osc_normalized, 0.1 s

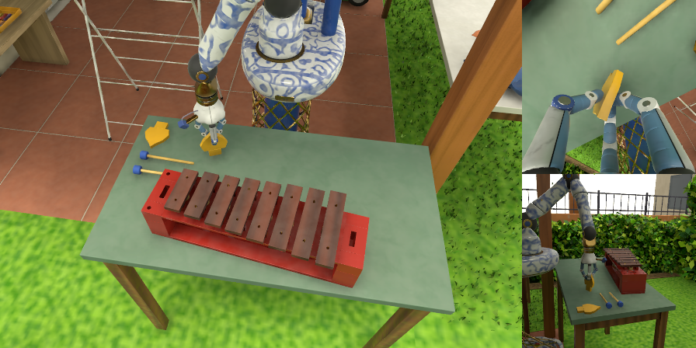R 374 -162 81, 0 0 -100, -92 -39 0, 7, tips 0 -17 146, 7 6 143, -5 6 144. Base. Camera 1114 102 901, -60 -9 -79, -16 99 0

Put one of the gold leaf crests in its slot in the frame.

[0.011, -0.001, 0.069, -0.005, -0.009, 0.035, 1.00, 0.000, 0.000, 0.000, 0.000, 0.000, 0.000, 0.000, 0.000, 0.000, 0.000, 0.000, 0.000]
